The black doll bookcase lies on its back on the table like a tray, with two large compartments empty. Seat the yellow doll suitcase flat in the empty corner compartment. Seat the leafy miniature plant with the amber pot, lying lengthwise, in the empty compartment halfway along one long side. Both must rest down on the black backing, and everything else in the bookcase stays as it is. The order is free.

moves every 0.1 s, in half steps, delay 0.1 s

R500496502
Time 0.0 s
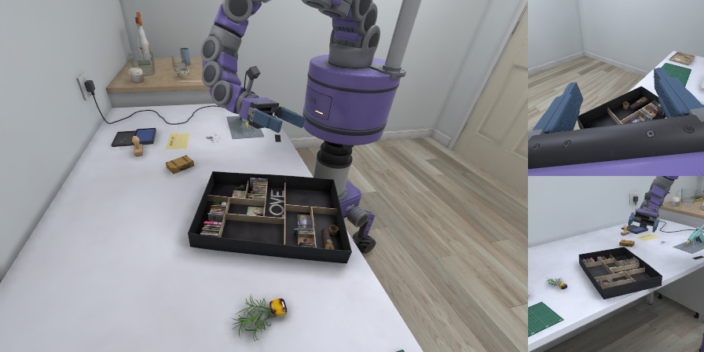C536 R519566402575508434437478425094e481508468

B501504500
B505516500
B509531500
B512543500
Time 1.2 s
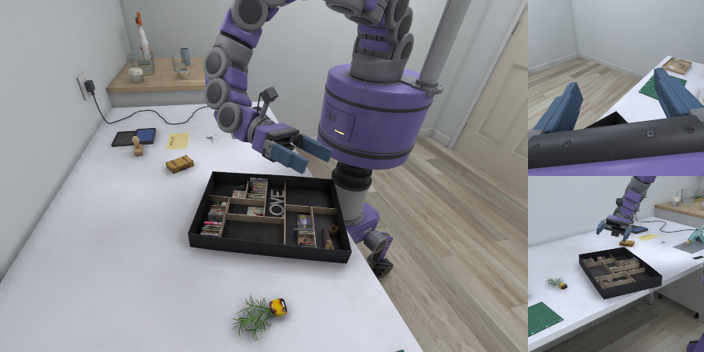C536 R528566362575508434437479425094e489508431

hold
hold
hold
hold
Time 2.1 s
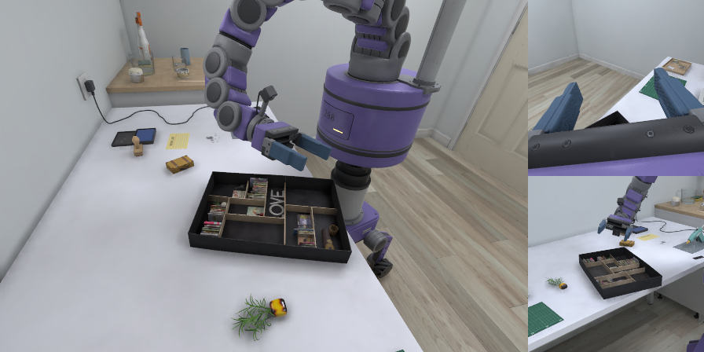C536 R528566363575508434437479425094e490508430

R457504522509500507500
R434506533513500508500
R419508541516502512500
R410510547518502514500
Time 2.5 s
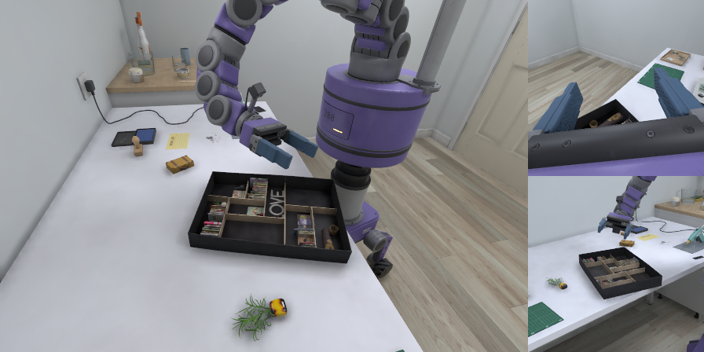C536 R517567368574517435438481424094e485505435

R410510549520502515500
R408512549520502515500
R410512551522502515500
R408514553523504517500
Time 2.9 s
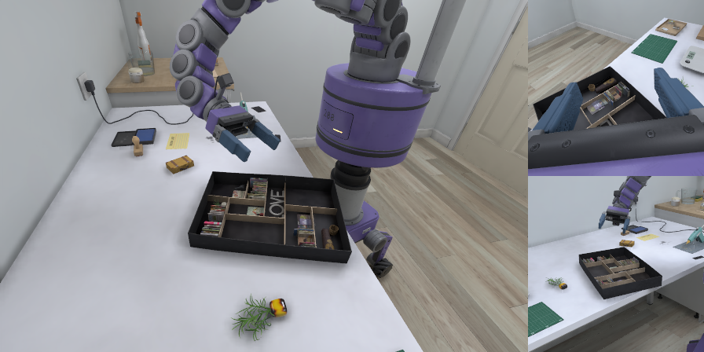C536 R496570378571535438439486422094e479502441

R411514555523504519500
R413514558525504521500
R413512560527504521500
R418512562527506521500
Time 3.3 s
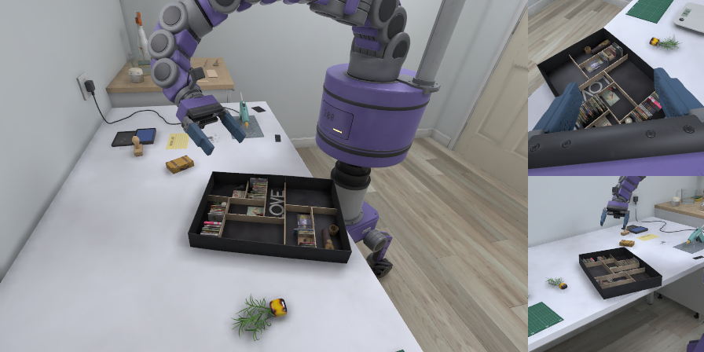C536 R476574391563555445438491422094e475500445

R420512562527506522500
R428512562528506524500
R434512564528506524500
R443512566527508522500
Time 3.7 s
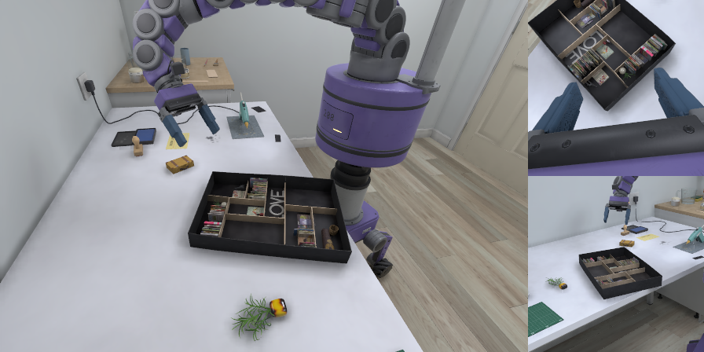C536 R458577404549575455436497423094e473497448

R445512568527508522500
R440514575526506525500
R437518581525506523500
R442530579525508523500
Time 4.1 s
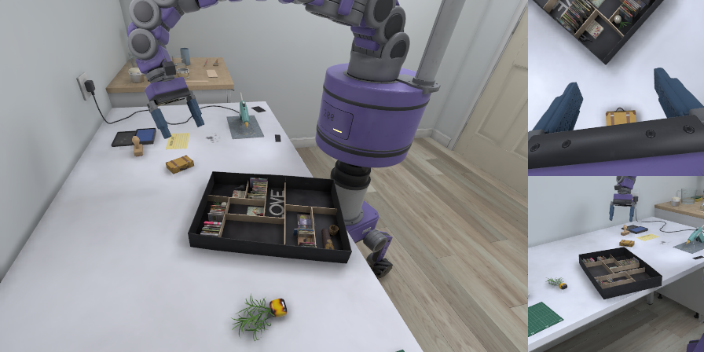C536 R444580420534589469432500427094e472494451

R451544567526508527500
R464560549526508527500
R478568531523508523500
R490558516517504518500
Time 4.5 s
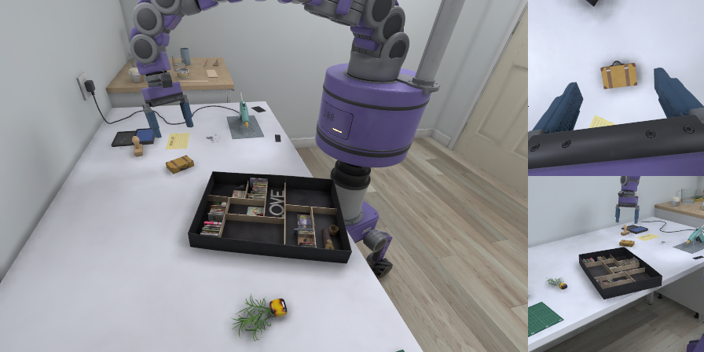C536 R434591433516597484427501431094e473497450

R497540506512502514500
R502520502
hold
hold
